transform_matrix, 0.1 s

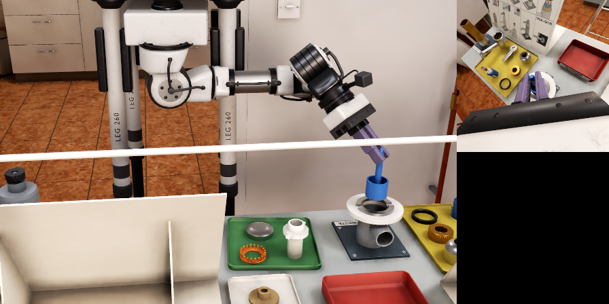R 630 435 198, 44 58 -68, 80 -60 0, 11. Camera 1633 124 663, -91 2 -41, 2 100 0
matrix: 0.412 0.797 0.442 0.630 0.546 -0.604 0.580 0.435 0.729 0.003 -0.684 0.198; gripper: 0.011

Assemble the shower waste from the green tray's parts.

matrix: 0.415 0.797 0.438 0.629 0.551 -0.604 0.576 0.435 0.724 0.003 -0.690 0.161; gripper: 0.000
